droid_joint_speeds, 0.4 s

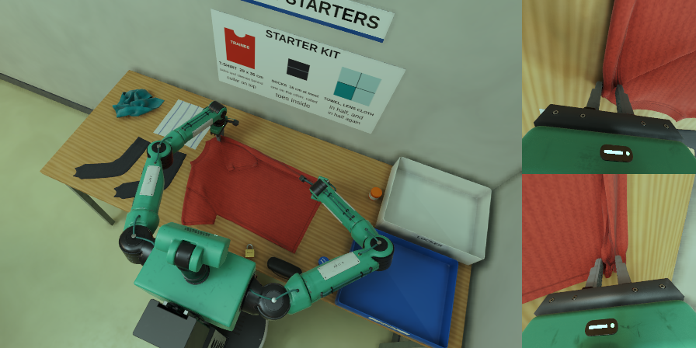R joints 93 47 -113 97 61 -53 -25, 696 -275 855, 48 0 -88, 88 -1 48, 24. L joints 82 24 -94 41 91 -82 -74, 793 305 846, -4 -1 -100, -100 2 4, 26. Torso joints 610. Base. Camera -90 -242 2303, 45 16 -88, 37 -93 3

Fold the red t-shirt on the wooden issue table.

[0.03, 0.08, 0.01, 0.15, -0.04, -0.06, 0.06, 0.78, 0.05, 0.04, 0.02, 0.09, -0.02, -0.02, 0.04, 0.76, 0.000, 0.000, 0.000, 0.000]
